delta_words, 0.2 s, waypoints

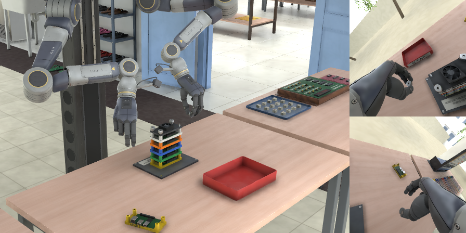R -136 715 1595, 0 100 0, 2 0 -100, 41, tips 15 17 124, 24 72 126, 6 76 125, -10 40 66, -22 39 60. L 69 706 1830, 0 100 0, -77 1 63, 9, tips 14 -34 124, 24 -57 125, 6 -59 125, -10 -43 56, -22 -42 51. Base. Camera 1686, 0 37 93, 100 -1 0

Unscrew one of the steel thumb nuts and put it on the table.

R right 22 up 14 away 44 cw 1 close 16t500509500i500495500m500490500r500500501l500500500 L right 15 down 30 away 19 cw 26 close 9t501490496i499506498m500506497r500500500l500500500 B500500500
